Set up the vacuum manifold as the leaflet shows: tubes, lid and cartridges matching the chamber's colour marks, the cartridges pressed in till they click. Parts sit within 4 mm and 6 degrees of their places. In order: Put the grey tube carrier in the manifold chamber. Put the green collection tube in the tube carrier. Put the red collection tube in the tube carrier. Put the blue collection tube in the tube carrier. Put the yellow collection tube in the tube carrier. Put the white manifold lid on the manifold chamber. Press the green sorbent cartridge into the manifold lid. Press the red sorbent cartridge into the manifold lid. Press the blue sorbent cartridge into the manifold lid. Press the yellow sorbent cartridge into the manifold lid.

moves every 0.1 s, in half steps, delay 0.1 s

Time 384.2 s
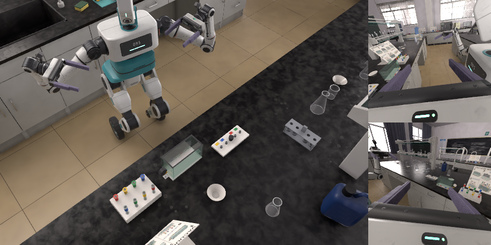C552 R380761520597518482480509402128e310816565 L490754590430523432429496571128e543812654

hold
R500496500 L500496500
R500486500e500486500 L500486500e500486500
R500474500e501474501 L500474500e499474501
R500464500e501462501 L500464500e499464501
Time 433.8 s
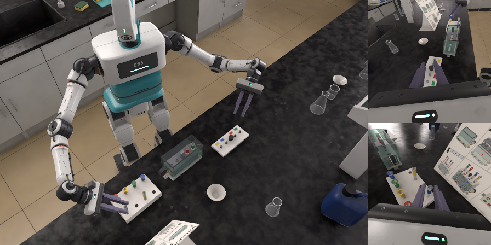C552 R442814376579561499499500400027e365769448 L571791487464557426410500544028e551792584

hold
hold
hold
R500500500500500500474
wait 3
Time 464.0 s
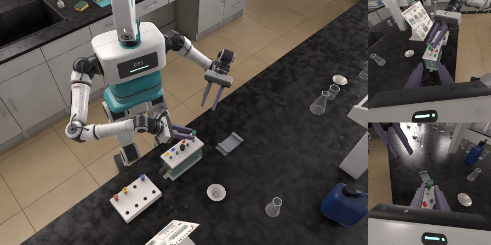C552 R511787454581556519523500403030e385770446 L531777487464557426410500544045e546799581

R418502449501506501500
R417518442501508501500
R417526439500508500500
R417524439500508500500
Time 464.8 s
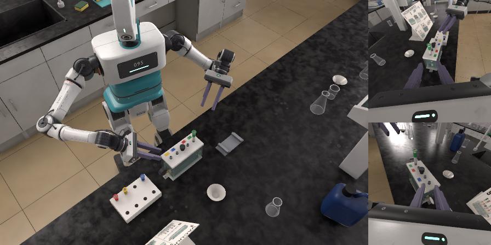C552 R473794429582556507510499400030e352769453 L531777487464557426410500544045e546799581

R417524439501508501500
R415524438500508500500
R415526438500510500500
R415526438499510501500
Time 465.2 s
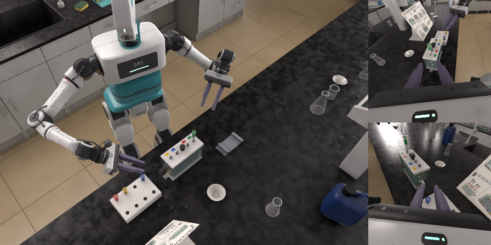C552 R454799415582556502503500400030e341768459 L531777487464557426410500544045e546799581

R417524439500510503500
R417526439501510501500
R417526439500510500500
R419526439499510501500
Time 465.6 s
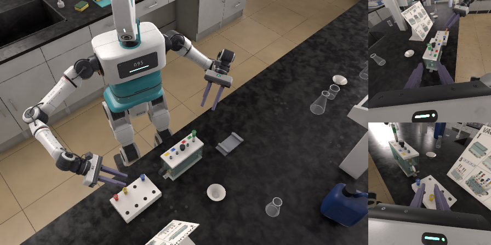C552 R436805401582557496495500400030e335767463 L531777487464557426410500544045e546799581

R441536449499508501500e500502500
R466546463500506500500e507508496
R493552479
R513554490
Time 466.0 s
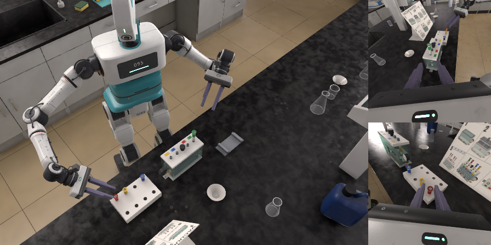C552 R424813391582557492490500401030e334768464 L531777487464557426410500544045e546799581

R518550496
R516542499
R510524501
hold
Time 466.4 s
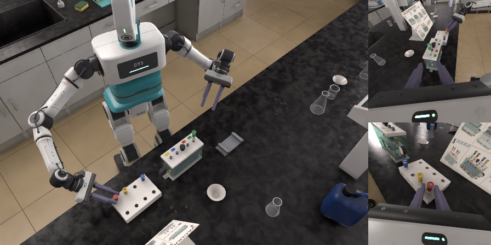C552 R428823390582557492490500401030e339773462 L531777487464557426410500544045e546799581

hold
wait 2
R499500499500500500470
hold
hold
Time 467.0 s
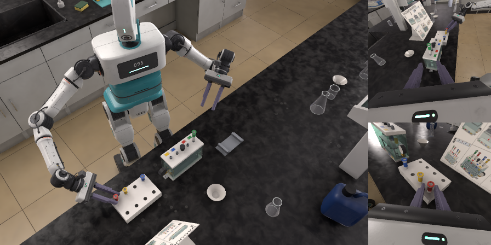C552 R428823390582557491490500401030e339773462 L531777487464557426410500544045e546799581

hold
hold
hold
R501488501
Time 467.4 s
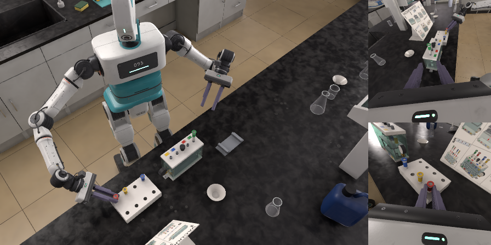C552 R428823390582557491490500401015e339773462 L531777487464557426410500544045e546799581

R501466501
R500440500
R500416500
R501402499
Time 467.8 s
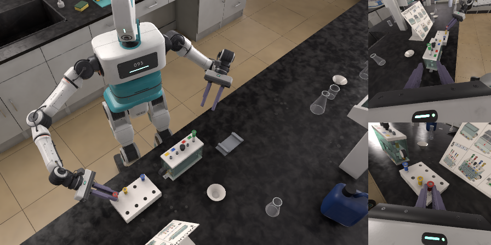C552 R428816390581557491489500401014e337770462 L531777487464557426410500544045e546799581

R501396501
R511398508
R527402518
R547418532500496500500
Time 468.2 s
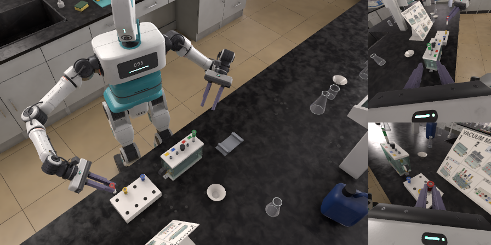C552 R429794391581557491489500401014e335763461 L531777487464557426410500544045e546799581

R564442547500492500500
R579468557500490500500
R585486562501490499500
R586496564501490499500
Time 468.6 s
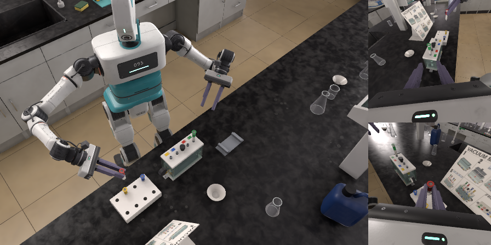C552 R442780401581558495494500400014e338760458 L531777487464557426410500544045e546799581

R586500564500490500500
R586500564500490500500
R585500562500490500500
R585500562499490499500e548504477
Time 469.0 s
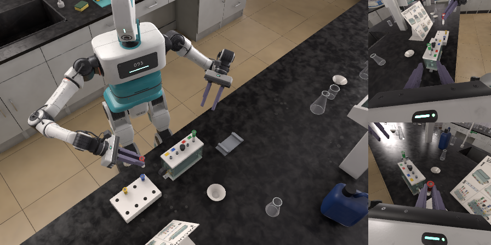C552 R462780415581558501502500400014e347763453 L531777487464557426410500544045e546799581

R586500564500490497500e551500477
R585500565501490499500e558506479
R585500562500490500500
R585500562500490500500
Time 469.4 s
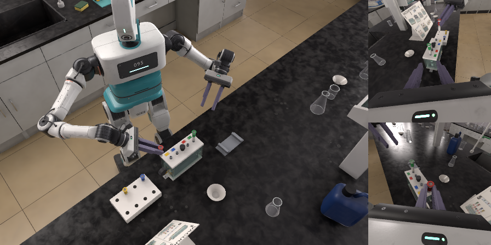C552 R481780429582557508510500400014e359764448 L531777487464557426410500544045e546799581

R585498562500492500500
R583504561500492500500
R578508558500492500500
R559516545501494499500
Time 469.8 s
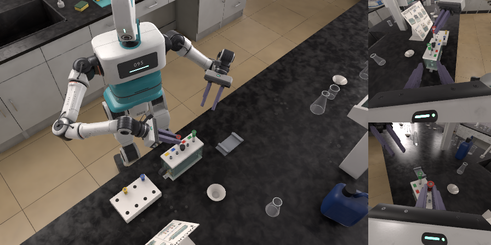C552 R500780443580558514517500401014e375765445 L531777487464557426410500544045e546799581

R534528525499496499500
R513528510
R504514504
hold
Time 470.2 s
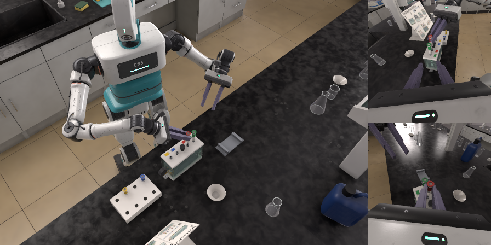C552 R509785450580558516520500402014e383767445 L531777487464557426410500544045e546799581

hold
hold
hold
R499508499501500499500
R497516497
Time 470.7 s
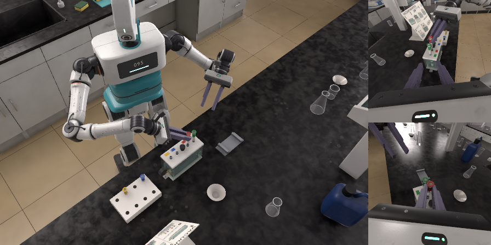C552 R509785450580558516520500402014e383767445 L531777487464557426410500544045e546799581

R497520497
R499520499
R500522500
R500524500
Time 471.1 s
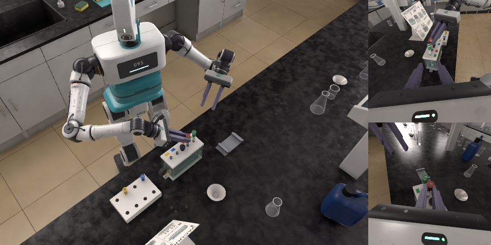C552 R509789450581557517520500402014e382769446 L531777487464557426410500544045e546799581

R500522500
hold
R500508500
R501504499
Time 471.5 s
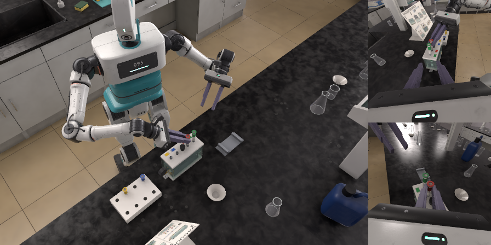C552 R508790450581556516520500402014e381771446 L531777487464557426410500544045e546799581

R500502500
R500502500
hold
hold
R500502500500500500516
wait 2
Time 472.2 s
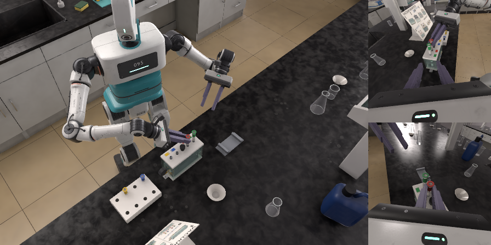C552 R509790450581557517520500402014e382770446 L531777487464557426410500544045e546799581

hold
hold
hold
R493492499
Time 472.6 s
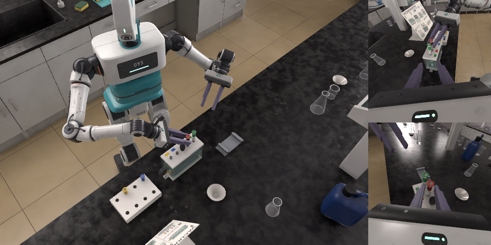C552 R508791450581557517520500402030e381770446 L531777487464557426410500544045e546799581

R479478496
R458474486500502500500
R438482475501504501500
R428500465501506501500
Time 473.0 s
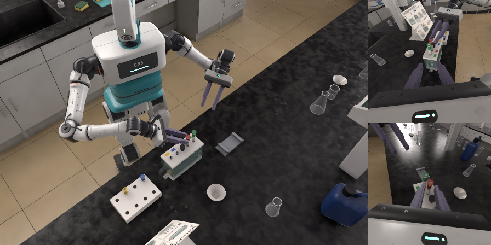C552 R504787448581557516519500402030e377769446 L531777487464557426410500544045e546799581

R424522455500508500500
R422536451500508500500
R422538451500508503500
R424538452500508503500
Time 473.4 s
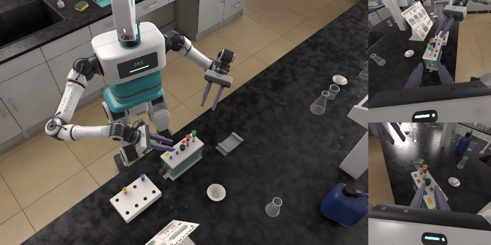C552 R487791439581557511513500401030e361769449 L531777487464557426410500544045e546799581

R422538451500510500500
R421540449500510500500
R421538452500508503500
R424538452500508503500
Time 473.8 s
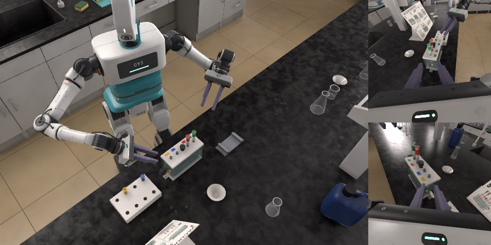C552 R469799428582558505506500400030e346770456 L531777487464557426410500544045e546799581

R426540452499510501500
R442544459500508500500
R467550473501506501500e489500508
R493554484e504510501
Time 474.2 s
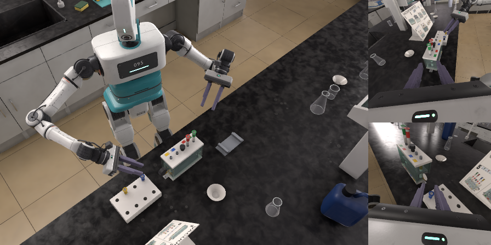C552 R453808418581558500500500400030e338769461 L531777487464557426410500544045e546799581

R510554493
R518550499
R517544500
R511528500
